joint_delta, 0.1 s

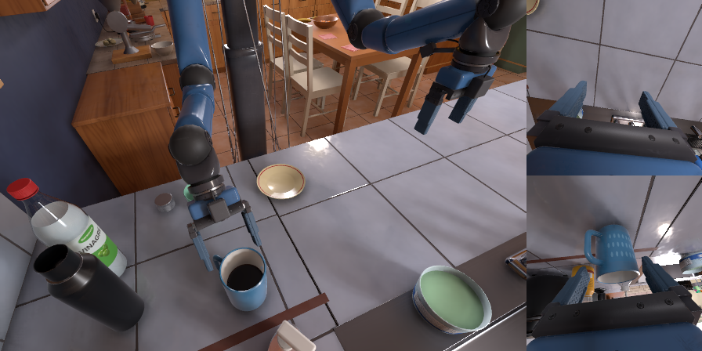R joints 12 29 71 13 -64 -21, 733 -311 112, 61 7 -79, -13 99 0, 94. L joints 0 49 66 0 -115 0, 682 215 238, 0 0 -100, 0 100 0, 94. Torso joints 760. Camera 989 -322 559, -68 23 -70, 37 93 -5

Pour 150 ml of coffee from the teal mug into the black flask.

R500500498500501500500 L500500499500501500500
